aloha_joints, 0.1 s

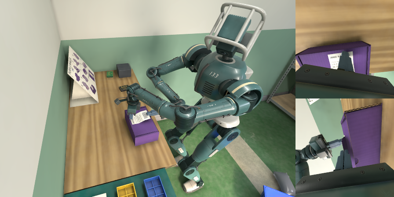R joints 62 18 -112 120 -28 -106 -167, 427 -19 96, 99 5 -14, -14 -1 -99, 0. L joints 85 6 -91 67 85 -82 45, 533 -26 89, 6 -7 -100, -28 -96 5, 0. Torso joints 363. Base. Camera 686 692 832, -25 -73 -63, -96 28 6
[1.491, 0.101, -1.586, 1.166, 1.487, -1.433, 0.788, 0.00, 1.081, 0.315, -1.956, 2.094, -0.482, -1.857, -2.911, 0.00, 0.363, 0.000, 0.000, 0.000]

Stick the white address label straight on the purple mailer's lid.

[1.485, 0.101, -1.589, 1.164, 1.484, -1.426, 0.785, 0.00, 1.086, 0.317, -1.954, 2.103, -0.480, -1.857, -2.916, 0.12, 0.363, 0.000, 0.000, 0.000]
